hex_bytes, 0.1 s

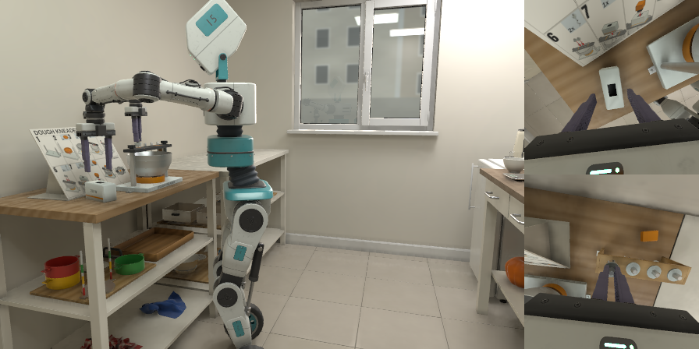R -641 140 2047, 0 100 0, 30 0 95, 13. L -612 206 1470, 0 100 0, 62 0 78, 74. Base. Camera 1189, 0 16 99, 100 0 0

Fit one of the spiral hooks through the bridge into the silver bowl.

7FE7FC6EF800800800FFF8008008008008008006C6800800800
